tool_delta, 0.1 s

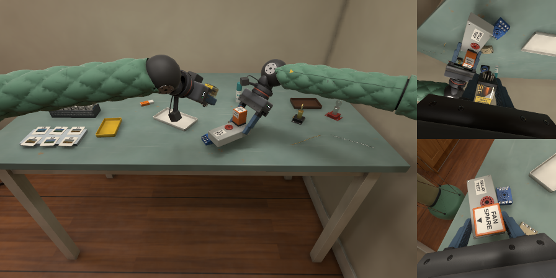R 109 457 656, -52 79 -32, -53 0 85, 64. L -4 340 633, 50 63 60, -77 0 64, 34. Camera 533, 0 62 79, 100 0 0

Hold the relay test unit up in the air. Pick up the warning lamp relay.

R504475502512500485490 L500500500500500500490
